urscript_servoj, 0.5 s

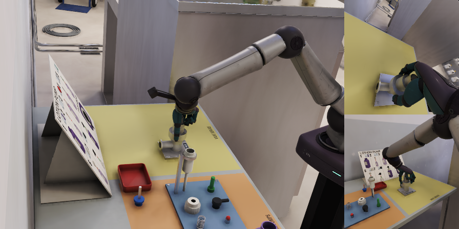R joints 33 47 24 68 -49 90 129, 535 -289 76, 1 0 -100, -68 -73 0, 56, tips 15 10 125, 24 81 126, 6 81 125, -10 40 66, -22 39 59. Torso joints 619. Base. Camera 1341 668 821, -55 -68 -48, -81 57 11
servoj([0.5760, 0.8242, 0.4107, 1.1810, -0.8482, 1.5784, 2.2509])
rq_move(106)
set_thumb([0.015, 0.010, 0.125])
set_index([0.024, 0.081, 0.126])
set_middle([0.006, 0.081, 0.125])
set_ring([-0.010, 0.040, 0.066])
set_little([-0.022, 0.039, 0.059])
set_torso([0.619])
set_base([0.000, 0.000, 0.0000])

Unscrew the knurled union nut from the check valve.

servoj([0.5602, 0.8511, 0.3947, 1.1282, -0.8157, 1.6366, 2.2929])
rq_move(158)
set_thumb([0.018, 0.053, 0.114])
set_index([0.022, 0.059, 0.122])
set_middle([0.006, 0.060, 0.119])
set_ring([-0.010, 0.040, 0.061])
set_little([-0.020, 0.040, 0.056])
set_base([0.000, 0.000, 0.0001])
